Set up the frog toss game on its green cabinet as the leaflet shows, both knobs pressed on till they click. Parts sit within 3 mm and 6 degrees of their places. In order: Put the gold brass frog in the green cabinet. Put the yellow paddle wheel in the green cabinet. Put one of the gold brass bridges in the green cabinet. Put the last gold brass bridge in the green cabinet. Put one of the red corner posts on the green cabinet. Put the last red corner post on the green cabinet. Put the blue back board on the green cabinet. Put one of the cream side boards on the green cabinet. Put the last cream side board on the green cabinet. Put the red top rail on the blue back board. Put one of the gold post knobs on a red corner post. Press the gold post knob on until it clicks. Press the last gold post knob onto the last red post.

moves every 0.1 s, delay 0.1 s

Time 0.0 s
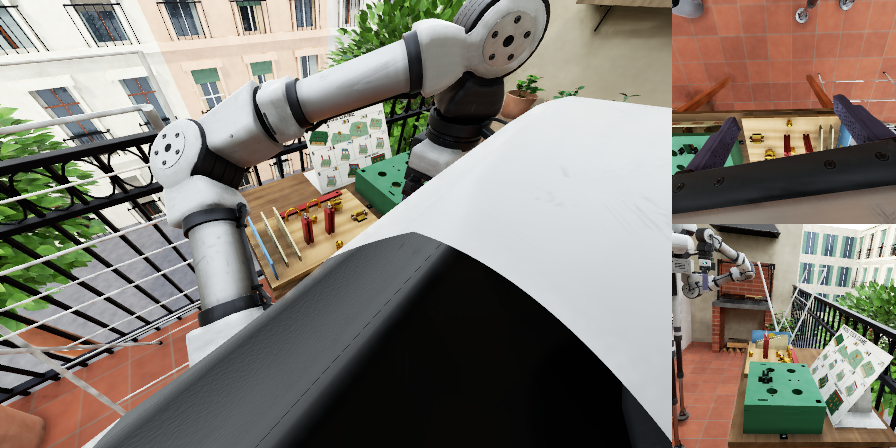C546 R539565322500600500428500431110e455541321

hold
B500499500
B499496501
B499491502
B498486503
B498482503
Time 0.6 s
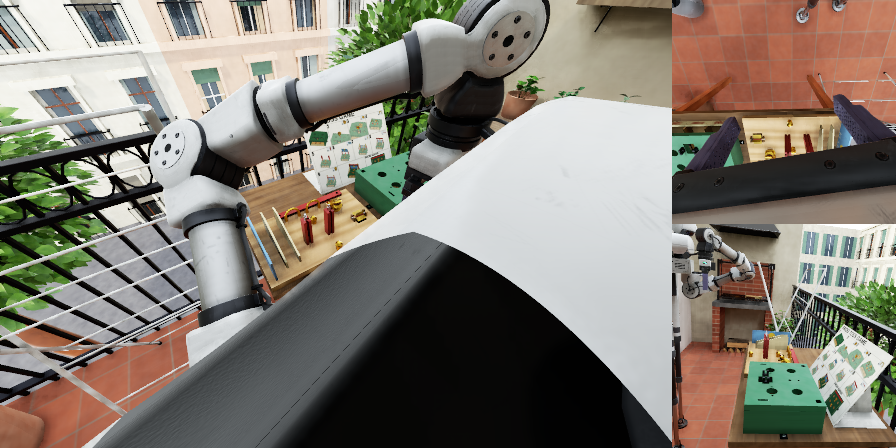C546 R539565322500600500428500431110e456541322

B497478504
B497473505
B496469506
B496466507
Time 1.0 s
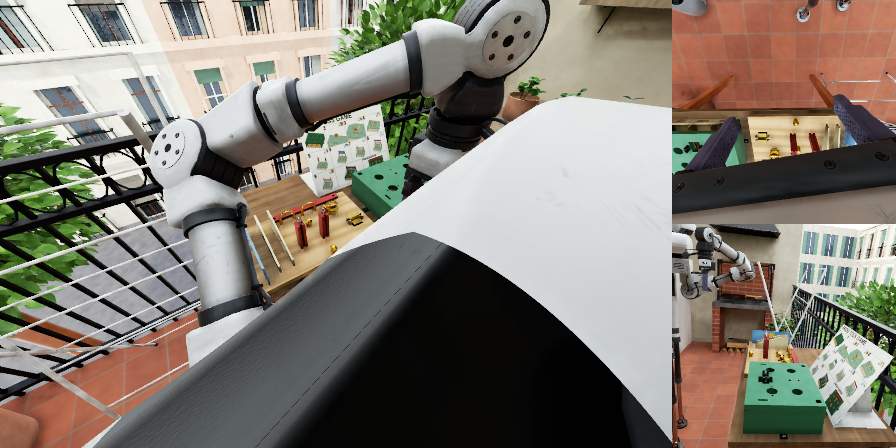C546 R539565322500600500428500431110e456541322

B495463507
B495460508
B495458508
B495456508
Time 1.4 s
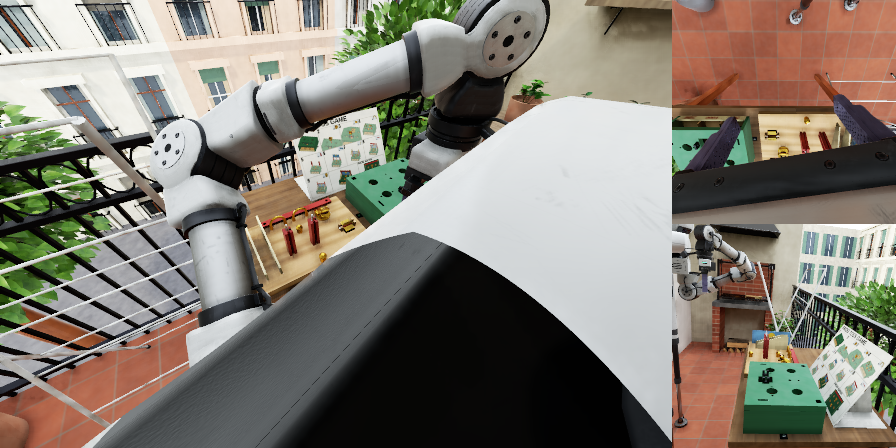C546 R539565322500600500428500431110e456541322

B494455509
B494453509
B494453509
B494452509
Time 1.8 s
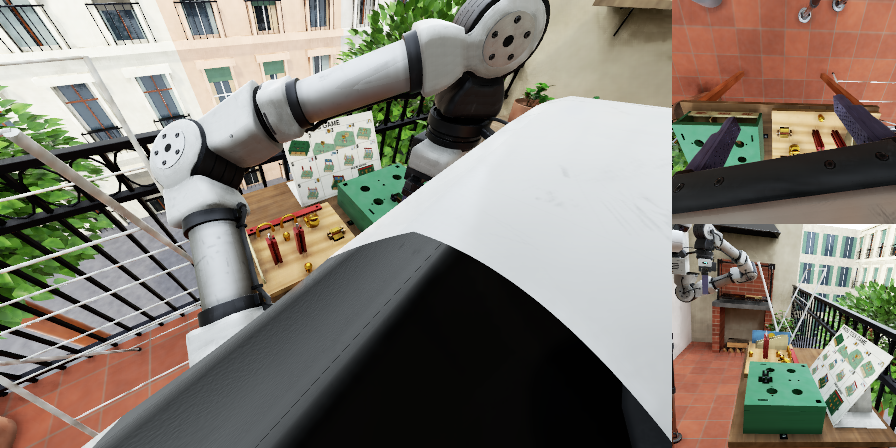C546 R539565322500600500428500431110e457541322

B494453509
B495453509
B495455509
B495457509
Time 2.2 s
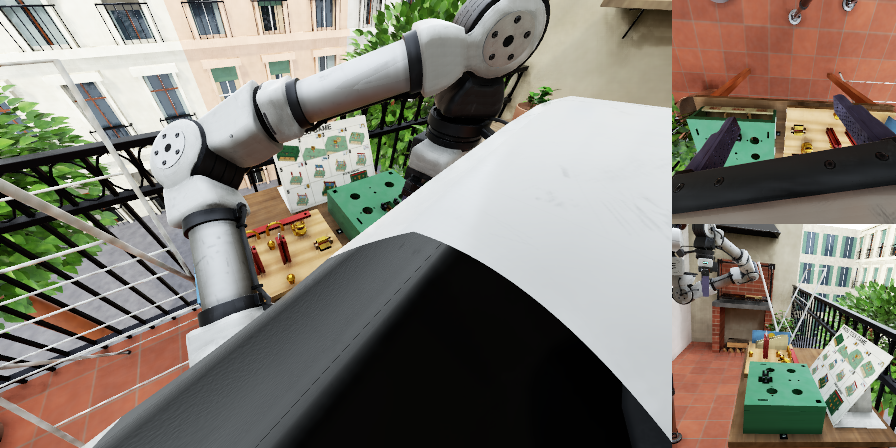C546 R539565322499600500428500431110e456541322

B494459508
B495461507
B495464507
B496467506
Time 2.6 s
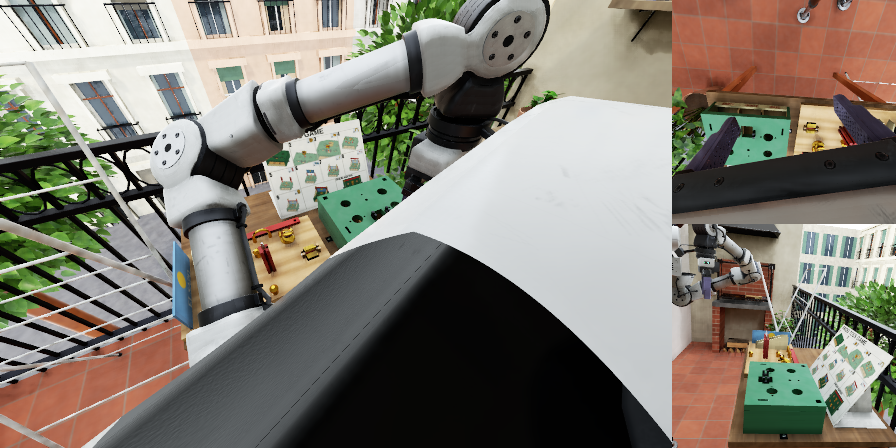C546 R539565322499600500428500431110e456541322

B496471506
B497475505
B498479504
B498483503
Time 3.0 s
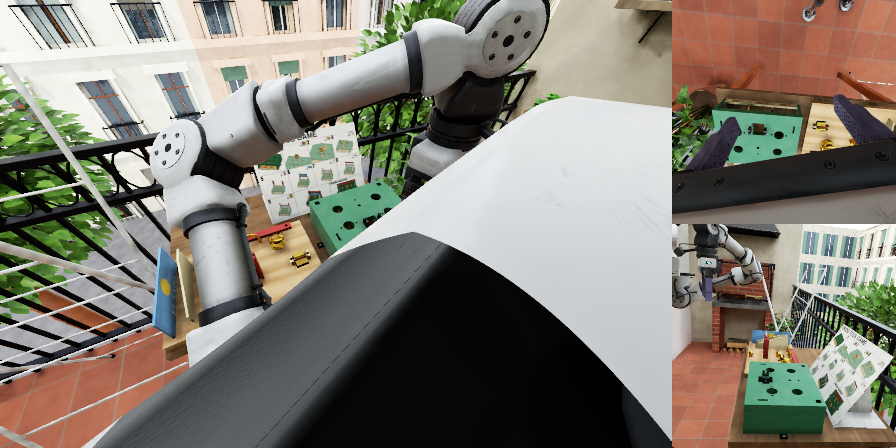C546 R539565322499600500428500431110e455541321

B498488502
B499493502
hold
B500499500
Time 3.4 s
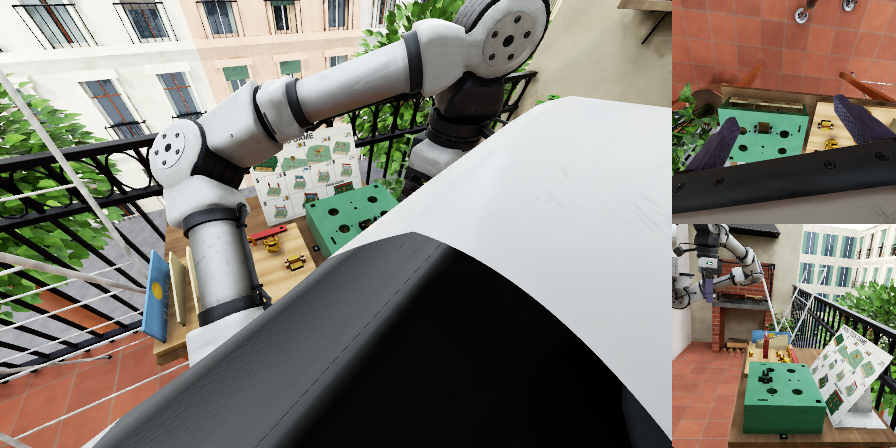C546 R539565322499600500428500431110e455541321

B500498500
B500497500
B499496501
B499496501
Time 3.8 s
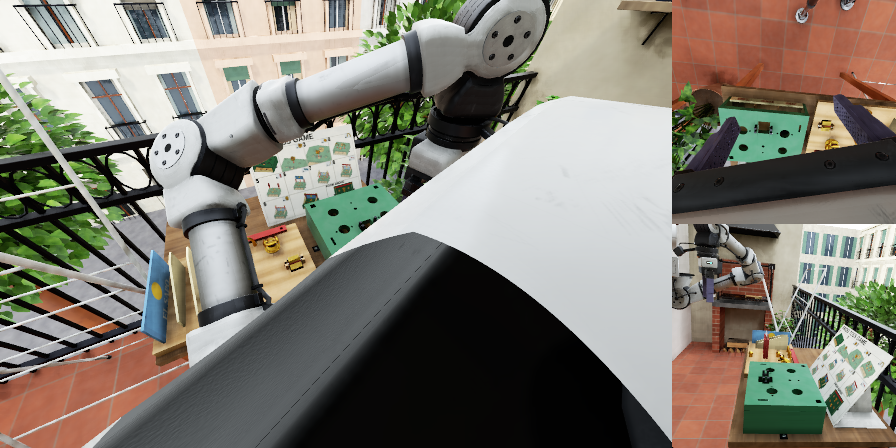C546 R539565322499600500428500431110e455541321

B499495501
B499494501
B499492501
B499492502
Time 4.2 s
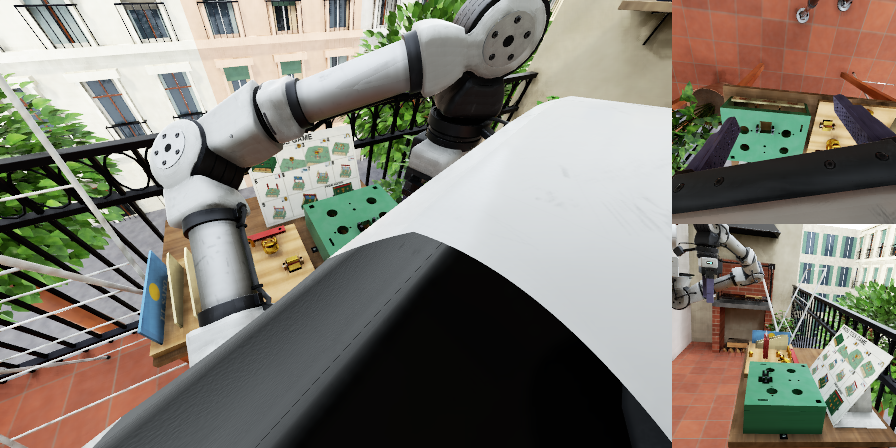C546 R539565322500600500428500431110e455541321

B499491502
B499491502
B499490502
B499490502
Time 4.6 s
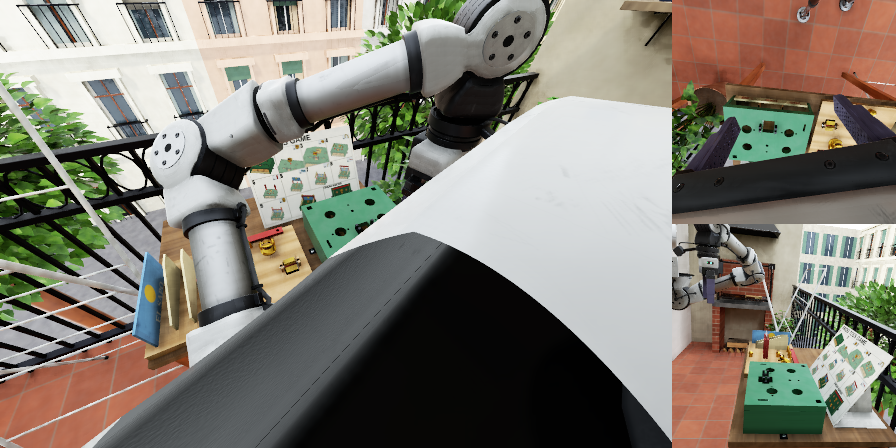C546 R539565322500600500428500431110e455541321

B499489502
B498489502
B498489502
B498489502
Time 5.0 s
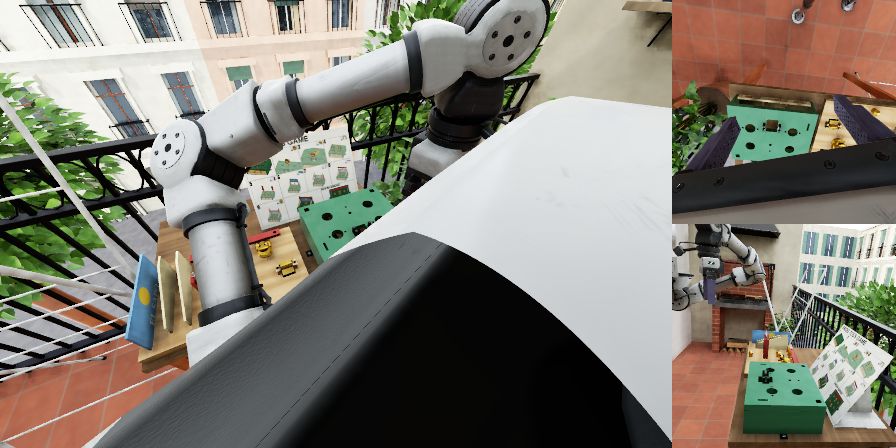C546 R539565322500600500428500431110e455541321

B499488502
B499488502
B499488502
B498489502
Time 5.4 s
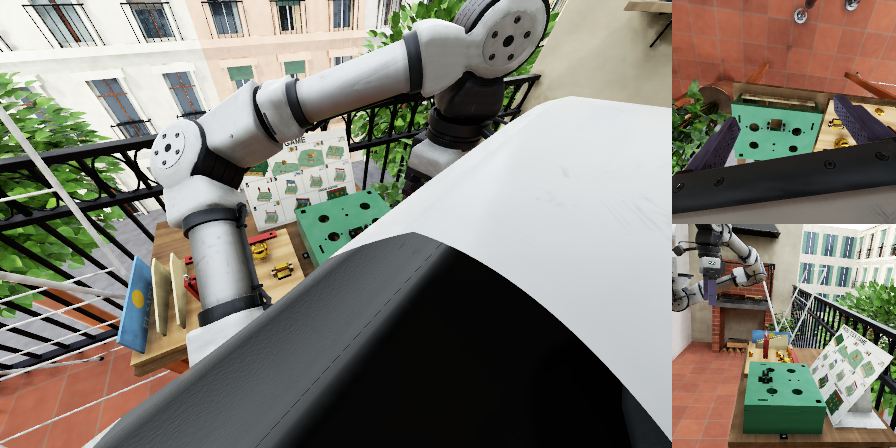C546 R539565322499600500428500431110e455541321

B498489503
B499490502
B499490502
B499490502
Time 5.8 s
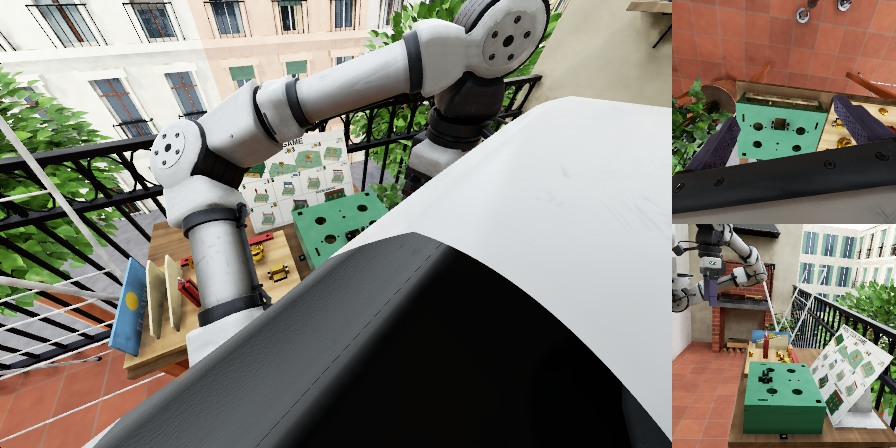C546 R539565322499600500428500431110e455541321

B499491502
B499492502
B499493501
B499493501
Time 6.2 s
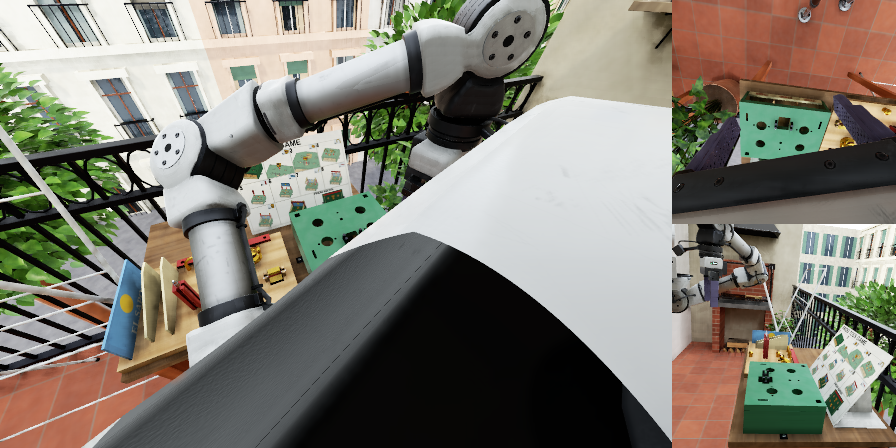C546 R539565322499600500428500431110e455541321

B499494501
B499494501
B499496501
B500497501
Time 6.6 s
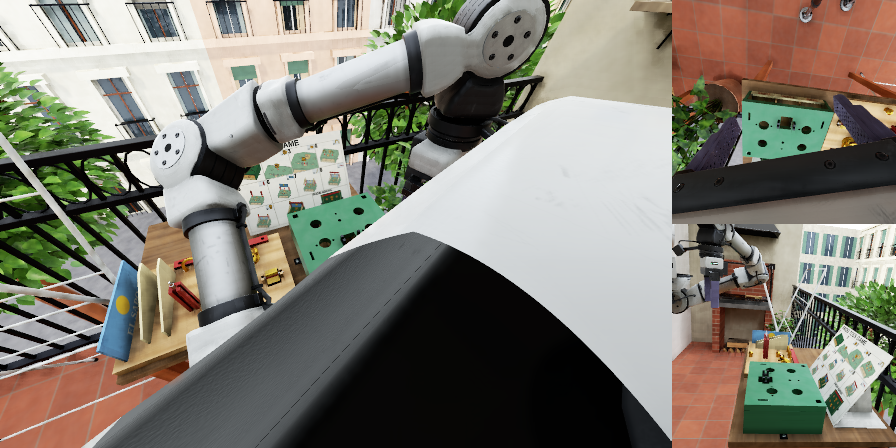C546 R539565322500600500428500431110e455541321

B500498501
hold
hold
hold
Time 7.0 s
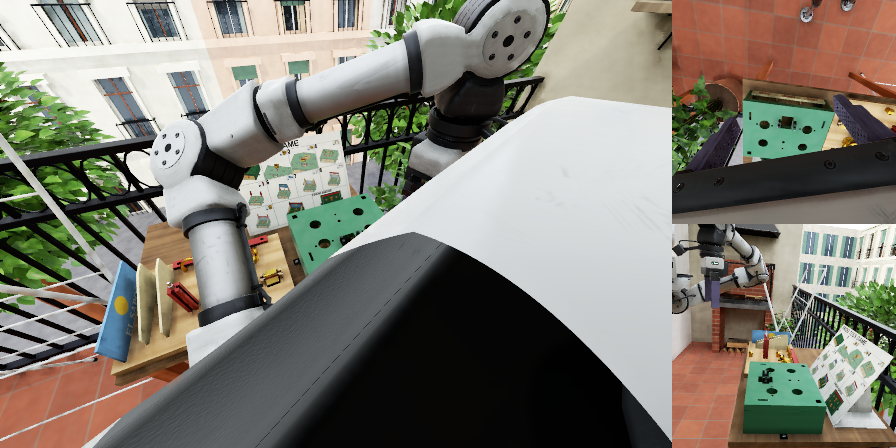C546 R539565322499600500428500431110e455541321

hold
hold
hold
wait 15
R491505503500501500500
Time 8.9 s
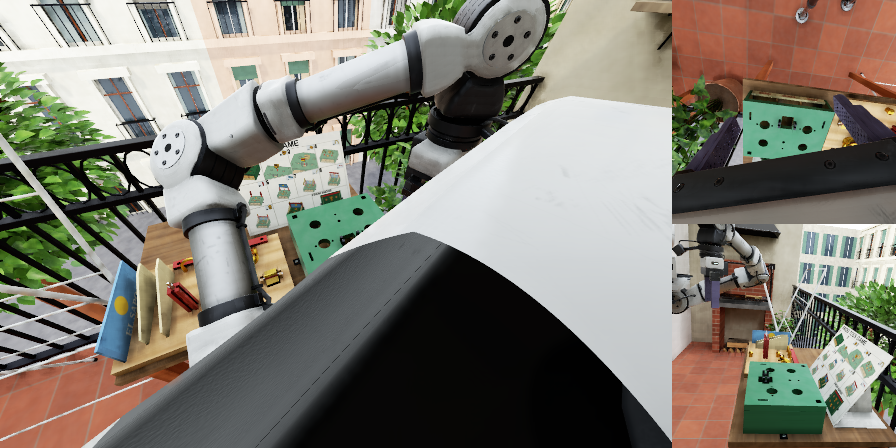C546 R539565322499600500428500431110e455541321

R481511506500502500495e479507493
R469519510500503500500e465504483
R461523513500504500491e458505477
R456526515500504500500e455506472
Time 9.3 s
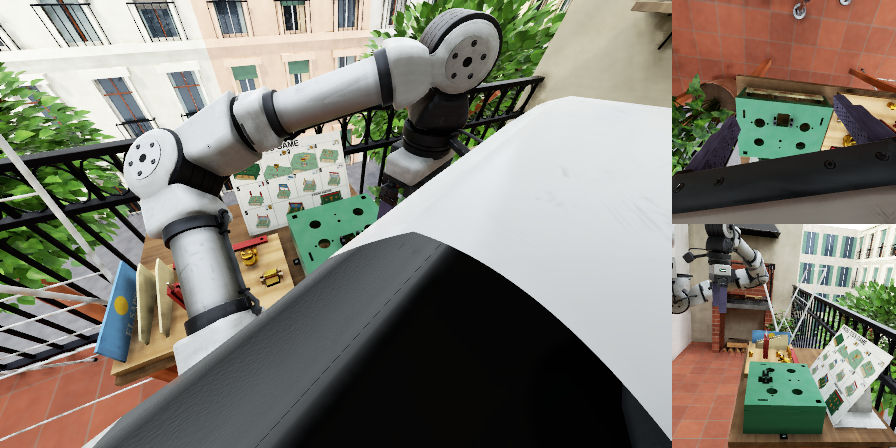C546 R529572326499600500425500434107e443543315

R454526515500505500490e457510471
R454527515500505500500e460515472
R454527515501505500497e464512470
R455527515501504500500e467513470
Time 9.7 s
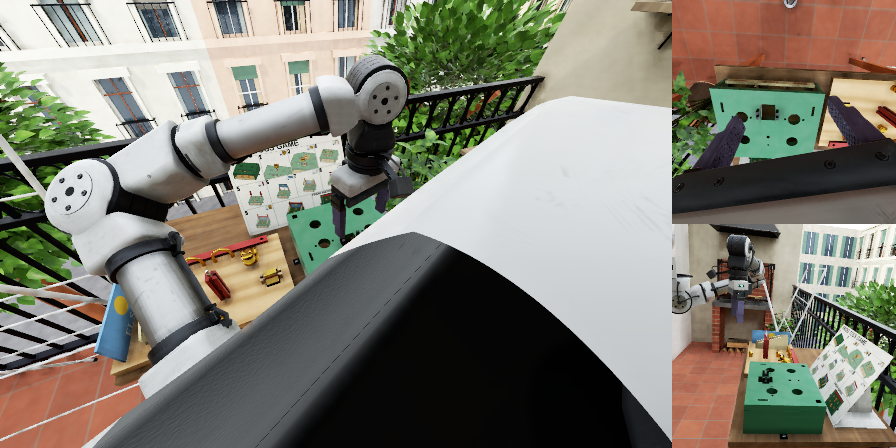C546 R510583332500600500421500439094e427548303

R454527515500504501496e470511469
R455527515500505501500e474513471
R454527516500505500497e476505467
R454527515500505500500e479506469
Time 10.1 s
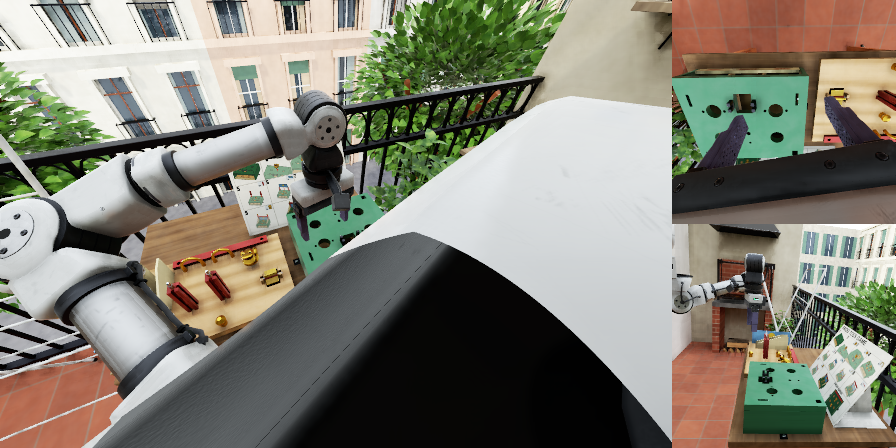C546 R492594338500600500417500444087e416552291

R454527515501504501496e481515474
R455527516501504501500e483523479
R454527516500504500497e485523480
R454527516500504500500
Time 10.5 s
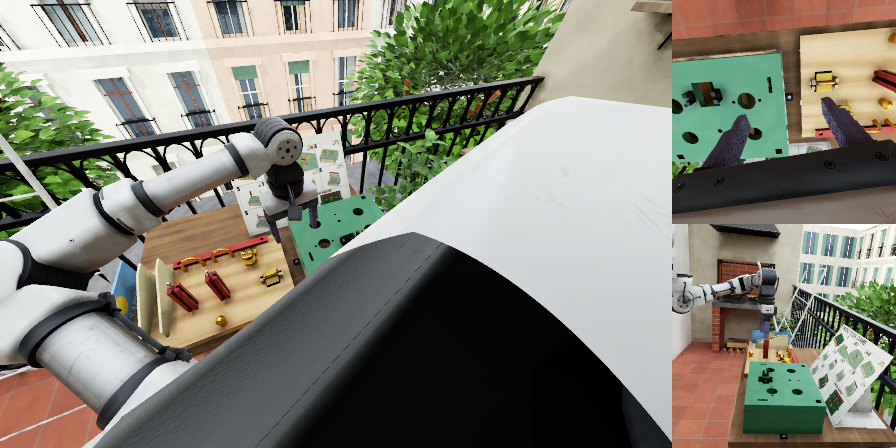C546 R473605345500600500414500450080e409560281

R455527515500505500496
R455527515501505501500
R454527515501505501497
R454527515501504501500
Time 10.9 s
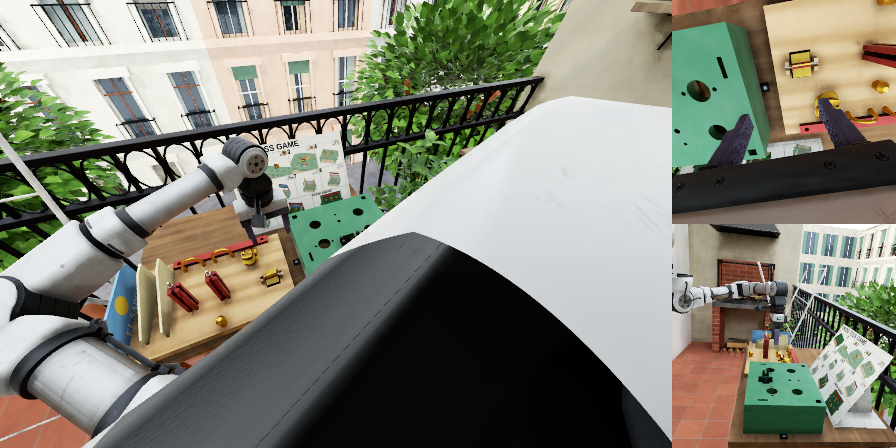C546 R454616351500600501410500456073e405568275

R455527516500504500497
R457528515500504500500
R461528513500504500500
R473527509
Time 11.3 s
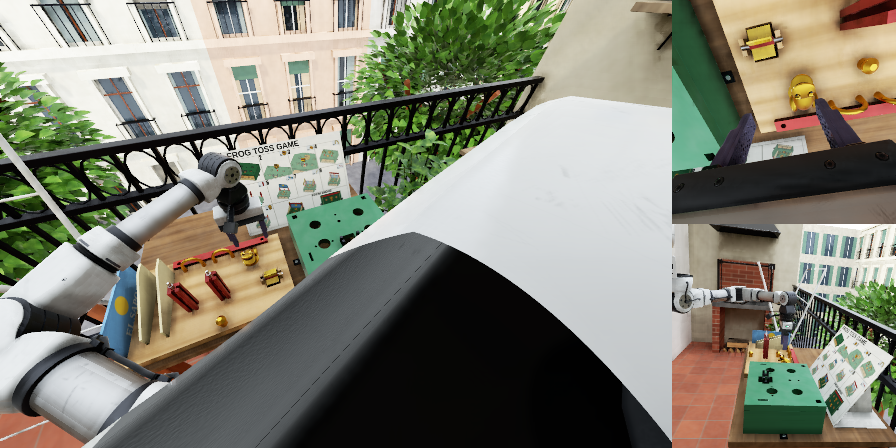C546 R437627356500600500408500461070e403574272

R487523505
R496514502501501501500
R499505501
hold
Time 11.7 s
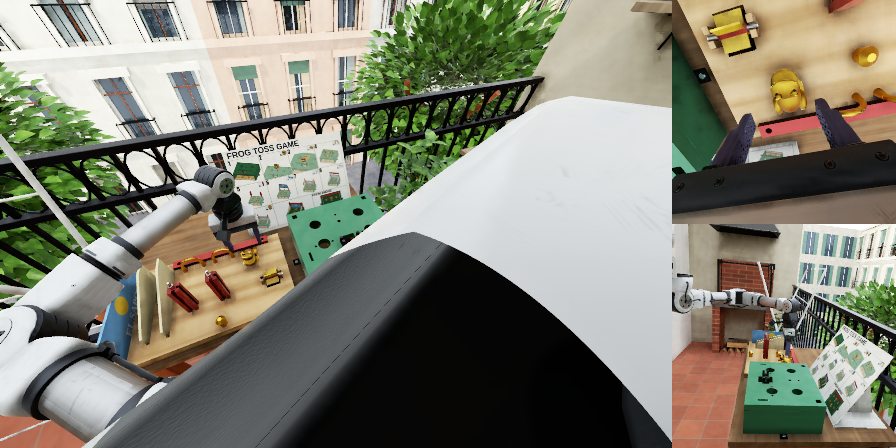C546 R433634358499600501407500462070e403577271

hold
R498511499
R496522498
R497533498
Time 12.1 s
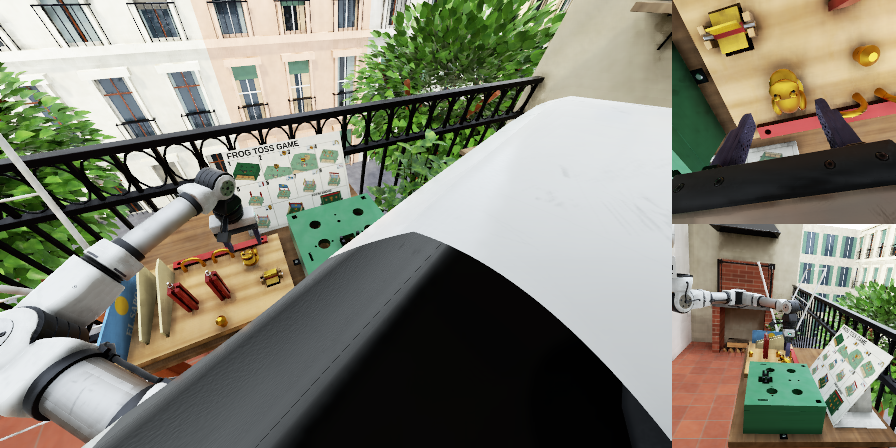C546 R432638357499600501407500462070e403579271

R499535499
R500532499
R500524500500499500500
R500513500e501510500
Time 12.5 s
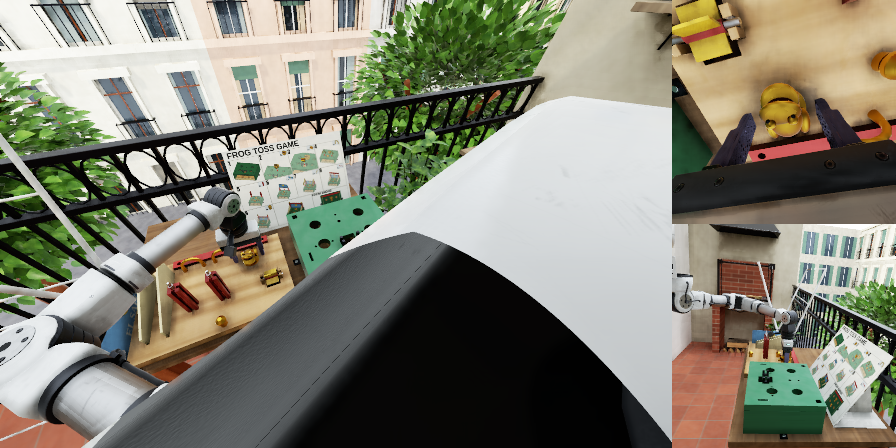C546 R432650357499600501407500462070e403585270

hold
hold
R500499500500500500460
R500500500500500500460
R500500500500500500460
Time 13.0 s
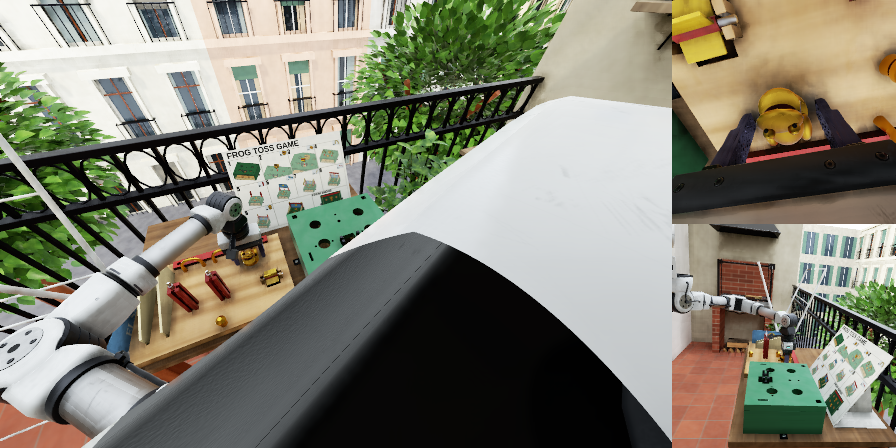C546 R432651357499600501408500462070e404586270

hold
hold
R500500500500500500460
R500500500500500500490
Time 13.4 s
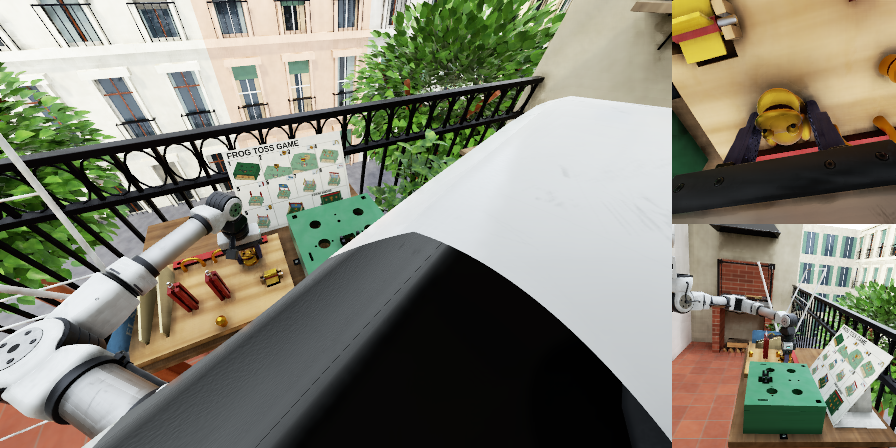C546 R432651357500600501408500462051e404586270

R500500500500500500490
R500500500500500500490
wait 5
R500490500
R500478500
R502462501
R506452502
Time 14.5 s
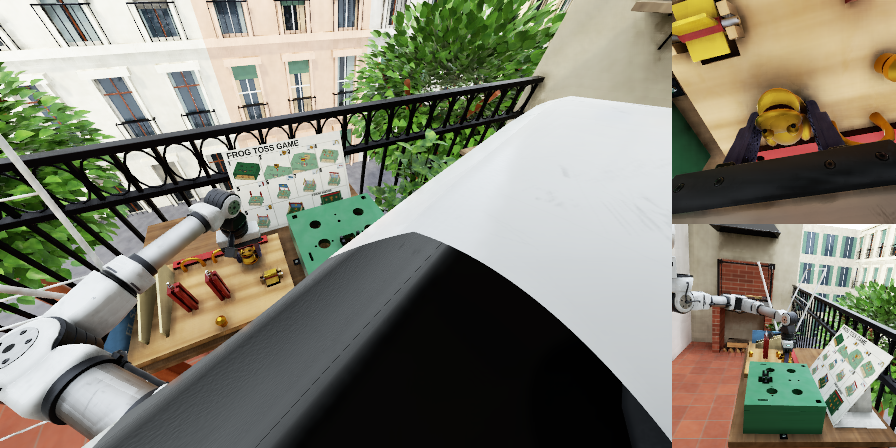C546 R432646357500600501408500462051e403582270

R515449506
R526453510
R538464515
R545474518
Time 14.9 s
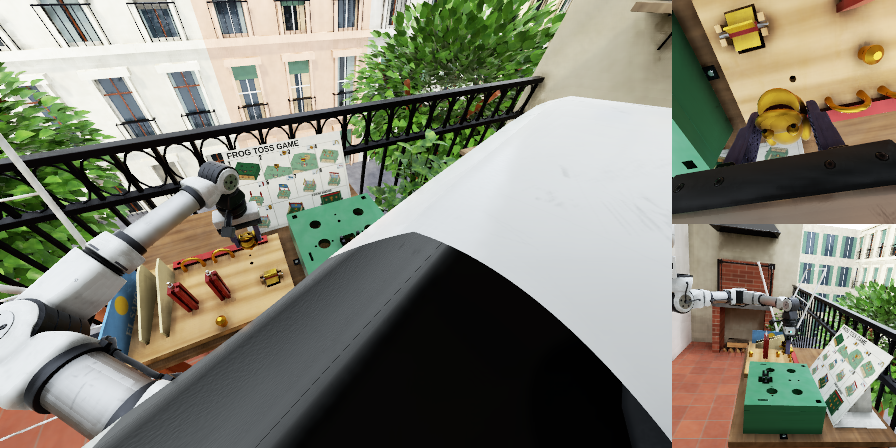C546 R440627360499600501408500461051e405573277

R550485519
R552492520e520497539
R553496520e522501539
R553497520
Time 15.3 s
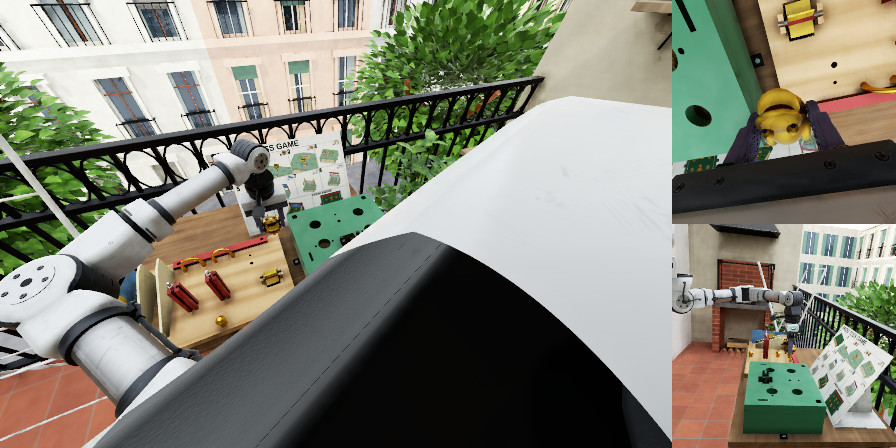C546 R460622368499600501408500461051e413570293

R553496520500500500500
R553497520
R554497520
R553497519
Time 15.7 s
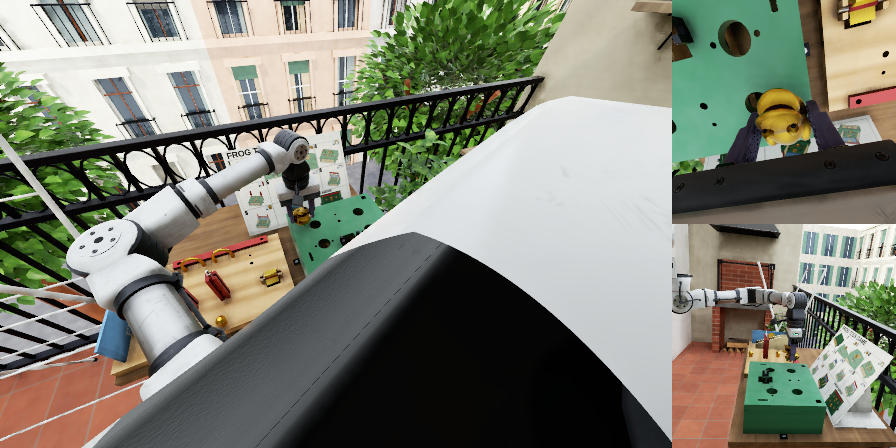C546 R481621376499600501408499461051e425569308

R549497518
R543499516
R529506511
R516512506
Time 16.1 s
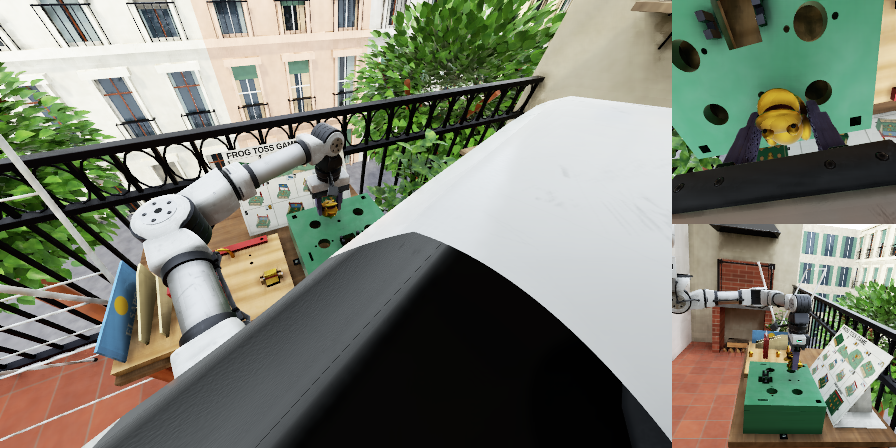C546 R500621383499600501408500461051e437569319

R505511502
R502504501
hold
hold
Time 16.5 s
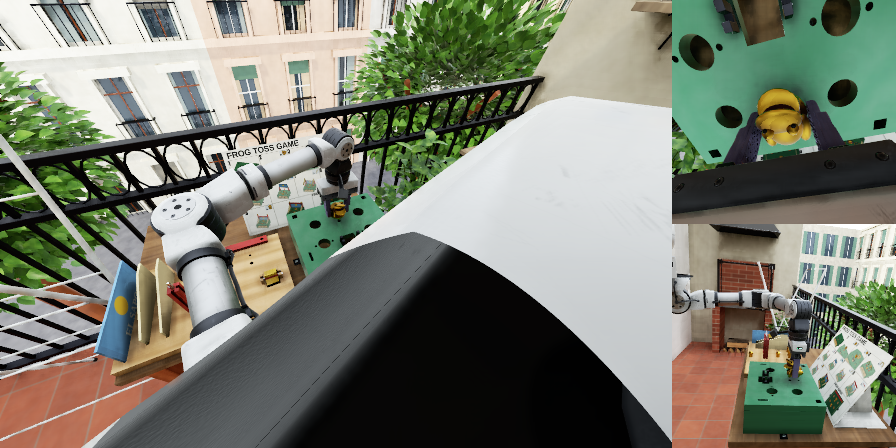C546 R503624384499600501408500461051e439570320

hold
R500503502
R500507503499500499500
R500510502
R500509501
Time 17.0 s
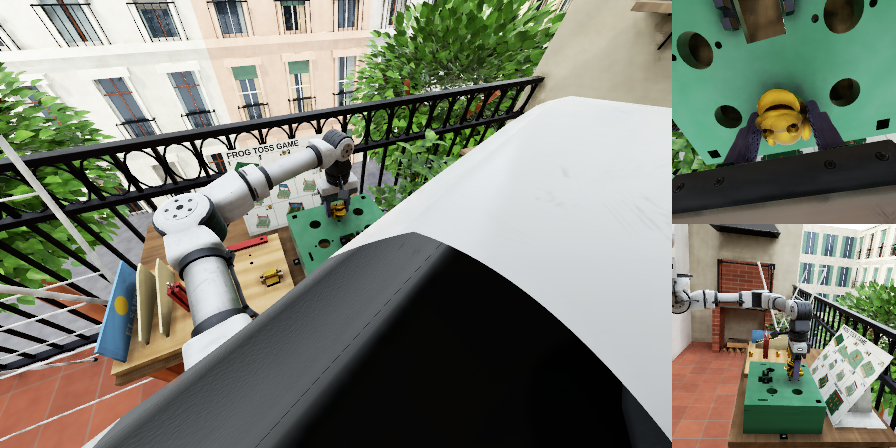C546 R503626385500600500408500461051e439572320

R500510500
R500511500
R500508500
R500502500
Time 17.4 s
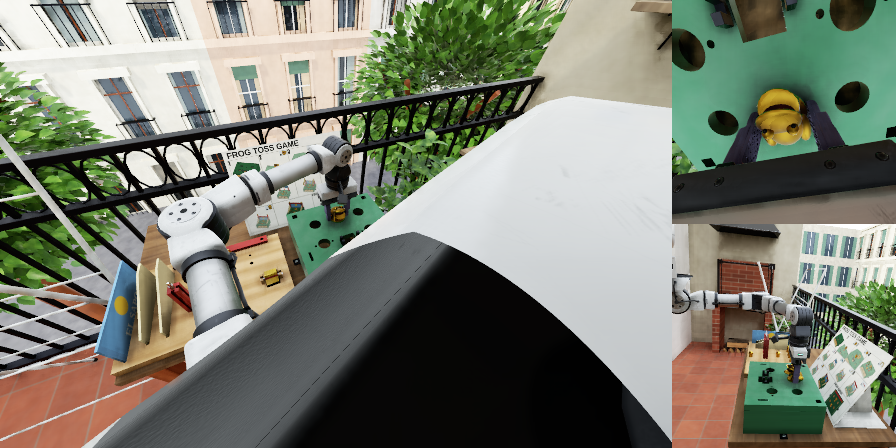C546 R503631385500600500408500461051e439574320

R500502500500500500500
hold
hold
R500503500500500500519
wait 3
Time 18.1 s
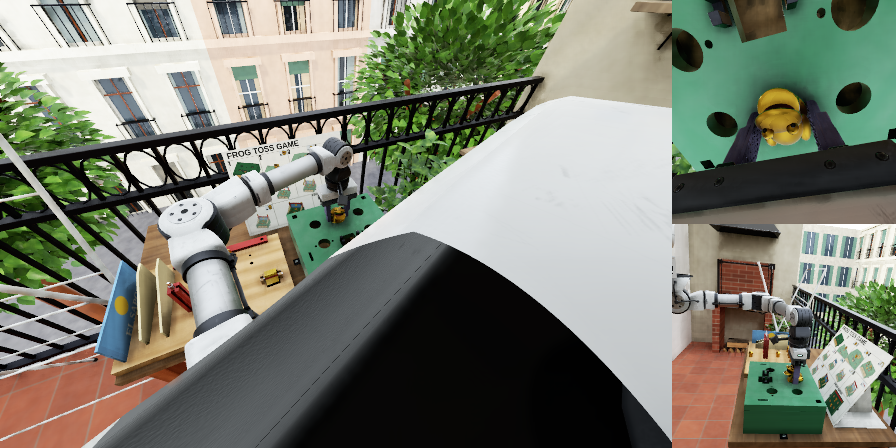C546 R503631385500600500408500461059e439574320

hold
hold
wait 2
R500489500
R499477500
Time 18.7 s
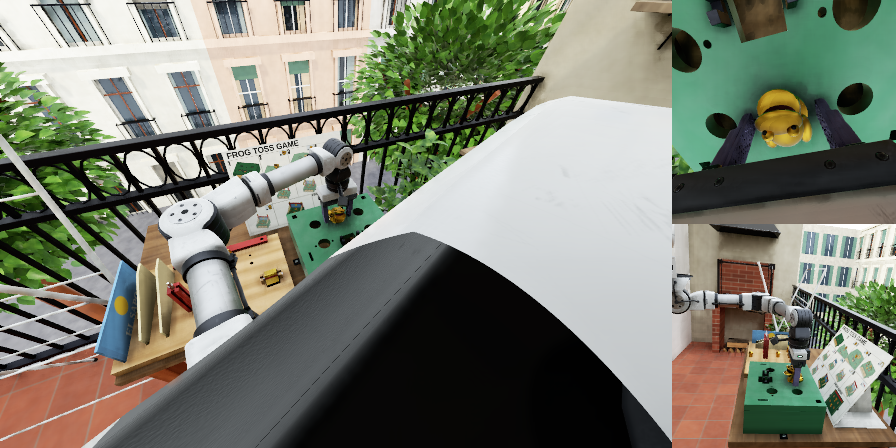C546 R503631385500600500408500461070e439573320

R499463500
R498458499500499500497
R495460496500496500500
R490468492500492500494
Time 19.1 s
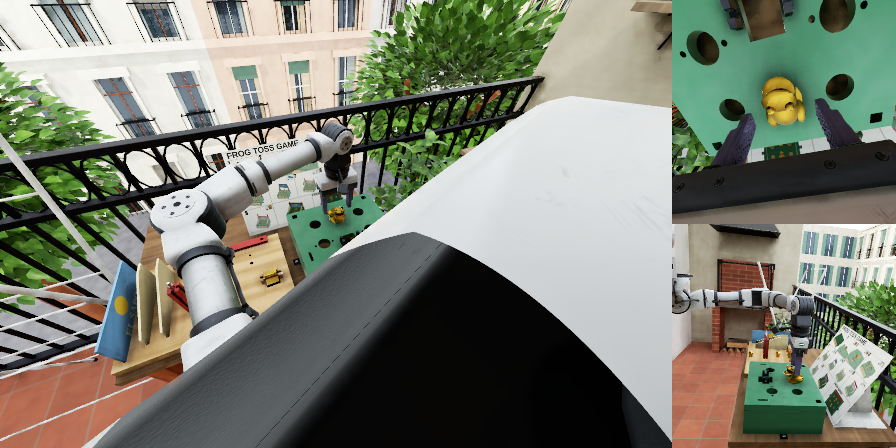C546 R502617385500600501408500461070e439566319

R485480487500487500500
R481490483500483500496
R479500481499481500500e479501483
R478505481499481500496e478505482
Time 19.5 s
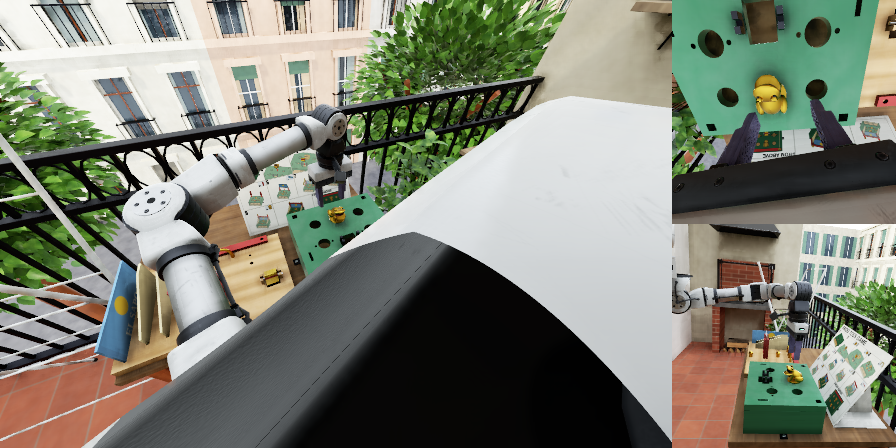C546 R496609379500600501417501444060e432563313

R479508481500481500500
R479509481500480500497
R479510480500480500500
R478509480499481500496
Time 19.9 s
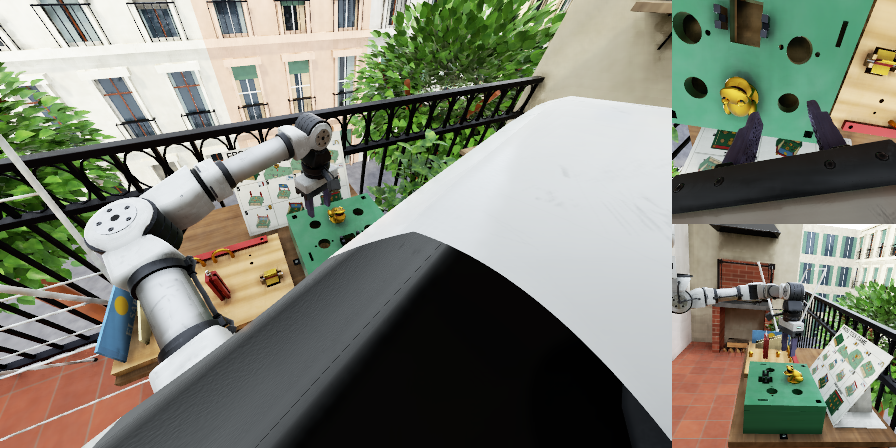C546 R487613372500600501436501423053e423564305

R478509480500481500500
R478509481500481500496
R478509481500480500500
R478509481499480500496
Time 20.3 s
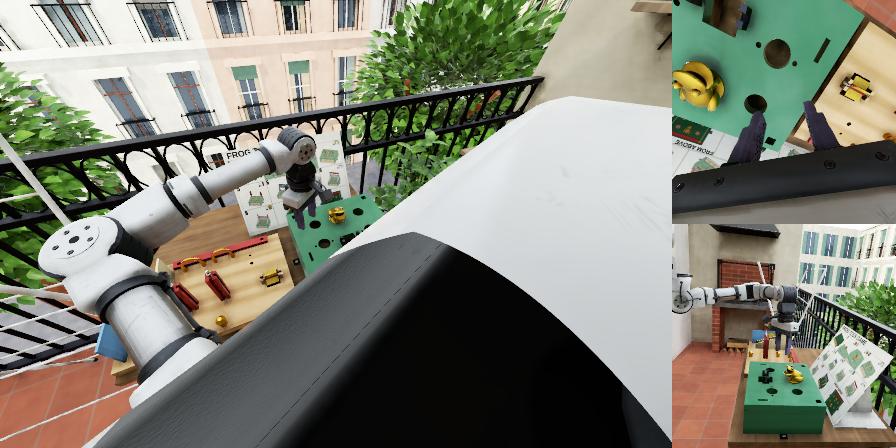C546 R479617364499600501458501409045e416565296

R478509481499481500500
R479509481500481500496
R479509480500481500500
R478509480500481500496
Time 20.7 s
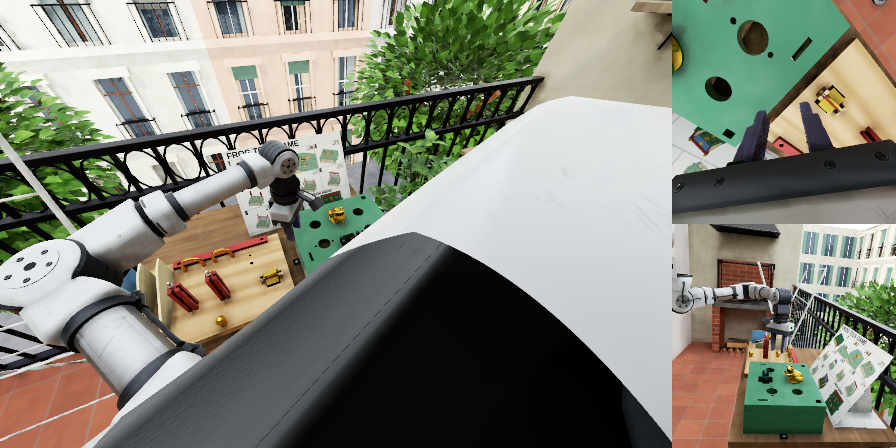C546 R470620356499600501485501401037e410566285

R478509481500481500500
R478509481500480500497
R479509481500480500500
R479511481500481500496
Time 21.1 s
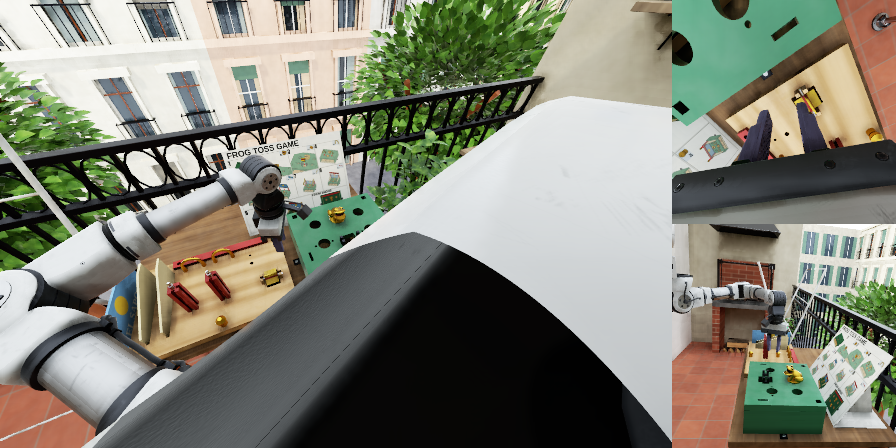C546 R461624348499600501512501401030e405567274

R480516482500482500500
R482522483500484500500
R488525489500489499500
R494524494500495500500
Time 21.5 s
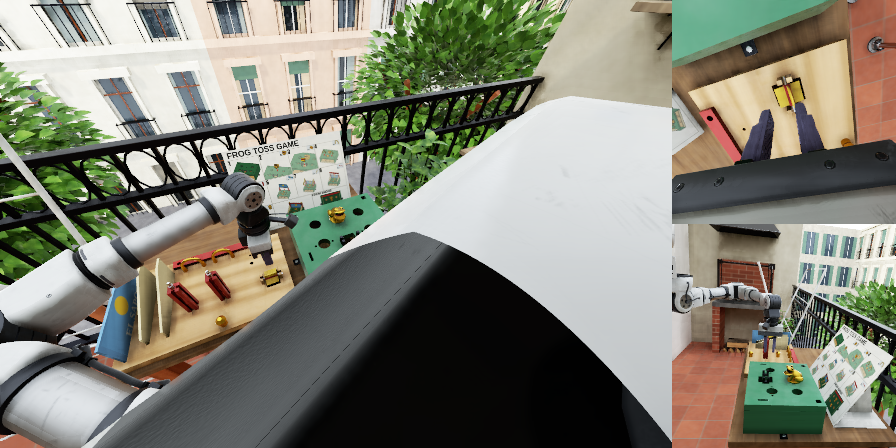C546 R453631341499600501536501407026e402571265

R498515498
hold
hold
hold
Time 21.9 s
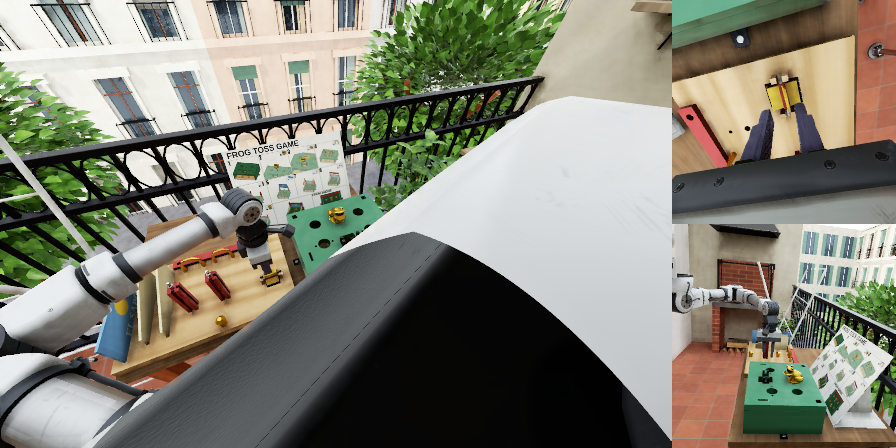C546 R452636340499600501538501407026e402572264

R500507501499499500500
R500514501
R501520500
R501521500499500500500
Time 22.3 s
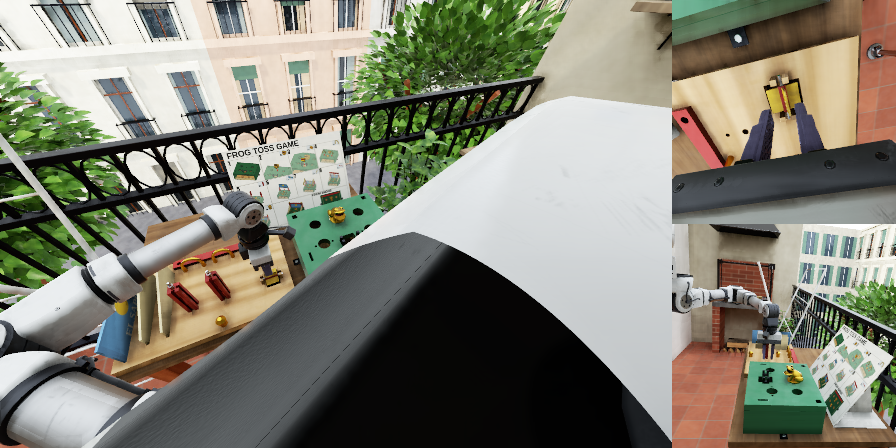C546 R452641340499600500539500408026e402574265

R501519500
R501514500500500500500e500512500
R501508500e499508498
hold
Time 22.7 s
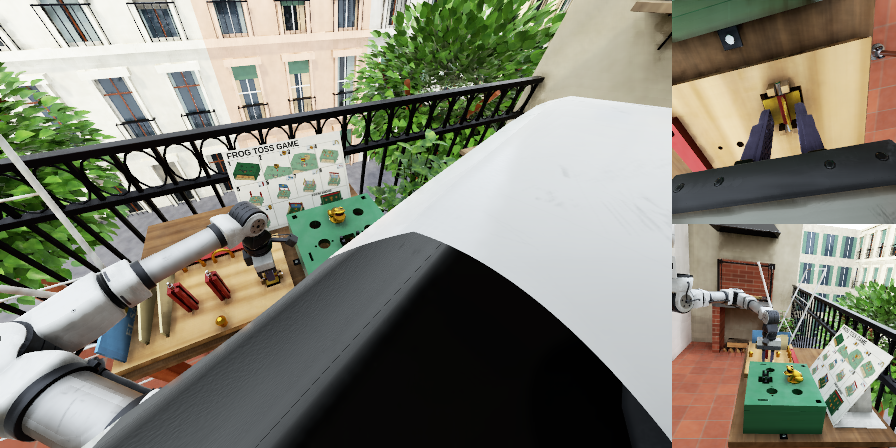C546 R453647340499600500539500408026e402578266

hold
R500499500500500500474
hold
hold
hold
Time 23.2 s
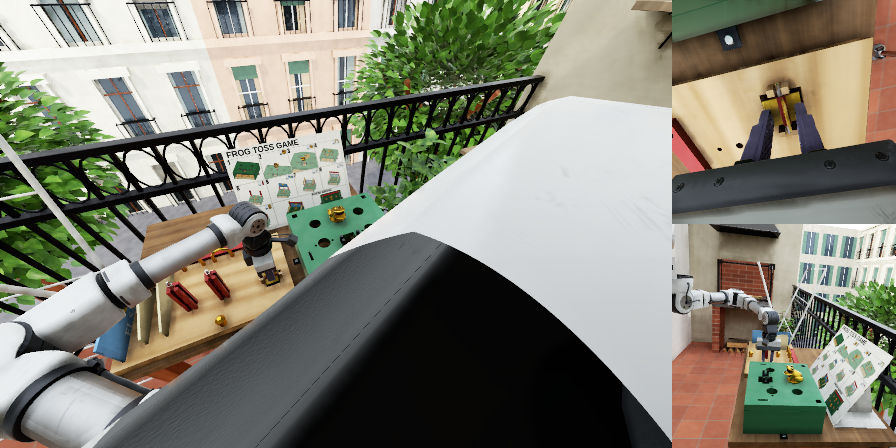C546 R453646340499600500539500408026e402578266

hold
hold
hold
hold
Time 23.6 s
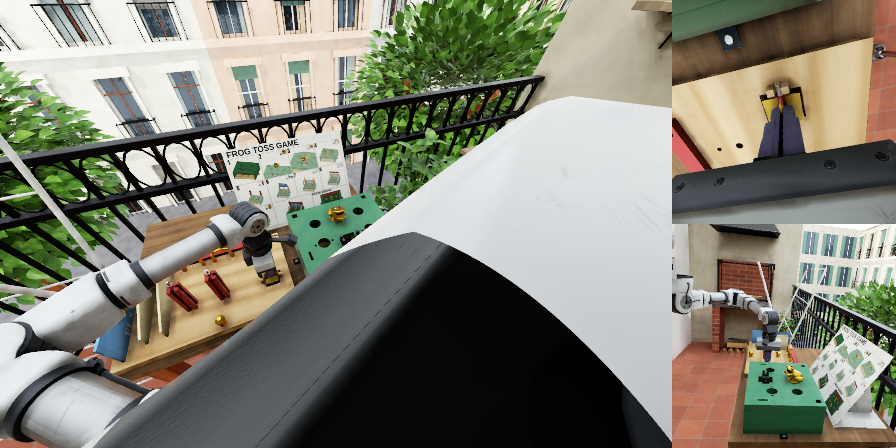C546 R453646340499600499539500408001e402578266

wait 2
R500489500
R500477500
R502462501
R507454503
